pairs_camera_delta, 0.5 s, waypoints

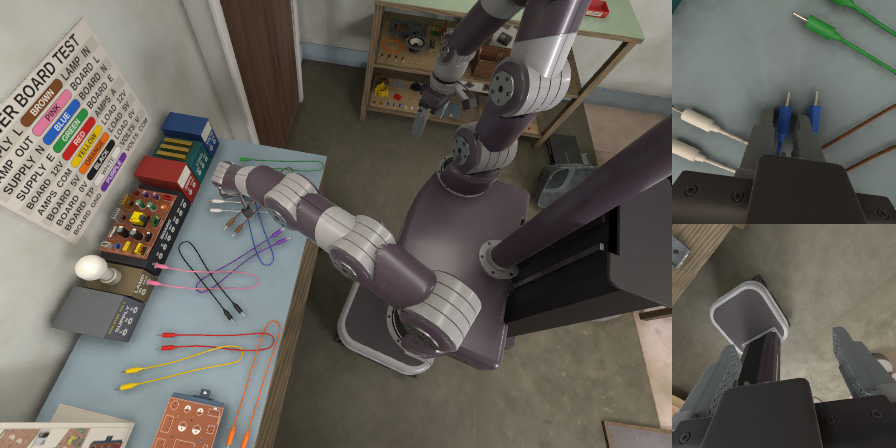R 260 -290 873, -3 44 90, 68 -65 34, 94. L -302 -105 989, -14 6 99, 96 -24 15, 23. Base. Camera 872, 4 -44 -90

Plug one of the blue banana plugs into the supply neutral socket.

R: position x=+0 y=+1 z=+0 rotation rx=+0.0 ry=-0.1 rz=-0.3 | L: position x=+0 y=+1 z=+2 rotation rx=+0.1 ry=-0.1 rz=+0.0 grip=-23
